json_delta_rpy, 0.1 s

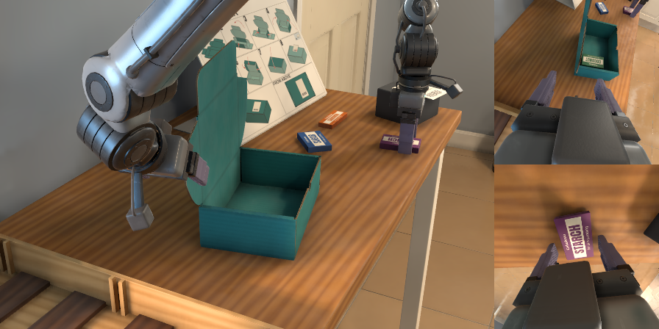R 115 -373 868, 0 0 -100, -15 -99 0, 79. L 478 205 1039, -6 -79 -61, -100 7 0, 76. Base. Camera 220 1016 1457, 17 -89 -43, -98 -18 0

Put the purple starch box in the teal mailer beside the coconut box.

{"right": {"position": {"x": -0.3, "y": 0.5, "z": -0.4}, "grip": 0.52}}
